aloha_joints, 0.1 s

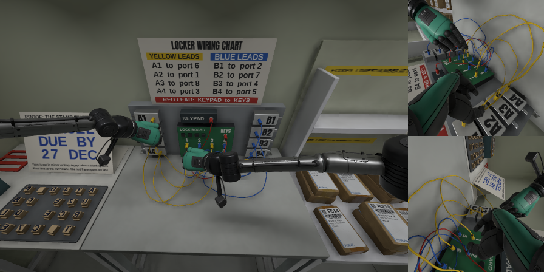R joints 82 33 -107 105 13 -32 14, 525 33 151, 75 -3 -66, 4 100 1, 14, tips 15 26 124, 15 68 125, 6 43 74, -10 41 65, -21 39 59. L joints 108 55 -124 100 82 -22 -64, 593 206 209, 76 19 -62, 3 94 33, 15, tips 15 -26 124, 15 -68 125, 6 -44 74, -10 -40 66, -21 -39 60. Torso joints 322. Base. Head 0 36. Camera 111 0 610, 78 0 -63, 0 -100 0
[1.885, 0.952, -2.159, 1.749, 1.430, -0.388, -1.122, 0.15, 0.015, -0.026, 0.124, 0.015, -0.068, 0.125, 0.006, -0.044, 0.074, -0.010, -0.040, 0.066, -0.021, -0.039, 0.060, 1.432, 0.578, -1.868, 1.825, 0.222, -0.553, 0.250, 0.15, 0.015, 0.026, 0.124, 0.015, 0.068, 0.125, 0.006, 0.043, 0.074, -0.010, 0.041, 0.065, -0.021, 0.039, 0.059, 0.322, 0.000, 0.000, 0.000, 0.000, 0.627]

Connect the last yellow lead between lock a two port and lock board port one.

[1.853, 1.088, -2.106, 1.891, 1.261, -0.388, -0.969, 0.16, 0.015, -0.025, 0.125, 0.015, -0.068, 0.125, 0.006, -0.044, 0.074, -0.010, -0.040, 0.066, -0.021, -0.039, 0.060, 1.434, 0.764, -1.883, 1.950, 0.181, -0.523, 0.230, 0.15, 0.015, 0.026, 0.124, 0.015, 0.067, 0.125, 0.006, 0.044, 0.073, -0.010, 0.041, 0.065, -0.022, 0.039, 0.059, 0.322, 0.000, 0.000, 0.000, 0.002, 0.627]
